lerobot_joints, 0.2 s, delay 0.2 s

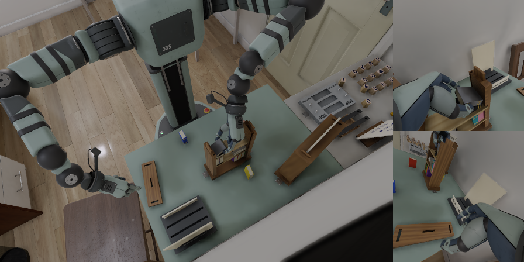R joints 134 75 21 97 27 -31 -90, 441 -361 140, -17 26 -95, 82 58 1, 37, tips 13 5 105, 13 73 105, 5 36 62, -9 34 55. L joints 106 28 67 115 35 29 -1, 496 -30 212, -1 -57 -82, -100 1 1, 24, tips 14 -14 105, 13 -63 105, 5 -38 52, -8 -36 47. Torso joints 766. Base. Camera 747 -186 891, -44 14 -89, 46 88 -9
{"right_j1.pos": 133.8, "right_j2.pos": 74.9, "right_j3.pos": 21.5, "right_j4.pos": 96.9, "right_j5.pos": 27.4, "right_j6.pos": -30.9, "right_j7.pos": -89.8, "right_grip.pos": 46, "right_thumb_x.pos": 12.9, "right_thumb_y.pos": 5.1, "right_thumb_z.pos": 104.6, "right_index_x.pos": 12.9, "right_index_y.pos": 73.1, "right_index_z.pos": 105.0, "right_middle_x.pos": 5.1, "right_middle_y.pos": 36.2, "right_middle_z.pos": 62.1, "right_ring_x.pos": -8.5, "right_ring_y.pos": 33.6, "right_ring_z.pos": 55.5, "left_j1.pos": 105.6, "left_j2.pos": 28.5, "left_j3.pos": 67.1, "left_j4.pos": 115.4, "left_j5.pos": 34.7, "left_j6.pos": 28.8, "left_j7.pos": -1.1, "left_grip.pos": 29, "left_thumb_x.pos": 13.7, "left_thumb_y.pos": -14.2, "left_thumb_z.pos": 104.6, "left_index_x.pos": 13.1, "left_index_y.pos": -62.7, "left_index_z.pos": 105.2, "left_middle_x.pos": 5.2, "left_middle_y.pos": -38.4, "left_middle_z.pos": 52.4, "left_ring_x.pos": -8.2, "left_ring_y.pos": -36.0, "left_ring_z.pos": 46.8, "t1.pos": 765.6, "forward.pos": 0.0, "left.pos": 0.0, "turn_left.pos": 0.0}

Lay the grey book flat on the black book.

{"right_j1.pos": 133.7, "right_j2.pos": 74.9, "right_j3.pos": 21.5, "right_j4.pos": 96.7, "right_j5.pos": 27.4, "right_j6.pos": -31.0, "right_j7.pos": -89.7, "right_grip.pos": 46, "right_thumb_x.pos": 12.9, "right_thumb_y.pos": 5.4, "right_thumb_z.pos": 104.6, "right_index_x.pos": 12.9, "right_index_y.pos": 73.3, "right_index_z.pos": 105.0, "right_middle_x.pos": 5.1, "right_middle_y.pos": 36.2, "right_middle_z.pos": 62.2, "right_ring_x.pos": -8.5, "right_ring_y.pos": 33.6, "right_ring_z.pos": 55.6, "left_j1.pos": 102.7, "left_j2.pos": 29.6, "left_j3.pos": 66.4, "left_j4.pos": 115.0, "left_j5.pos": 32.2, "left_j6.pos": 30.3, "left_j7.pos": -4.7, "left_grip.pos": 11, "left_thumb_x.pos": 14.7, "left_thumb_y.pos": -28.2, "left_thumb_z.pos": 102.5, "left_index_x.pos": 14.7, "left_index_y.pos": -49.3, "left_index_z.pos": 102.4, "left_middle_x.pos": 5.2, "left_middle_y.pos": -38.4, "left_middle_z.pos": 52.3, "left_ring_x.pos": -8.2, "left_ring_y.pos": -36.0, "left_ring_z.pos": 46.7, "t1.pos": 765.3, "forward.pos": 0.0, "left.pos": -0.1, "turn_left.pos": 0.0}
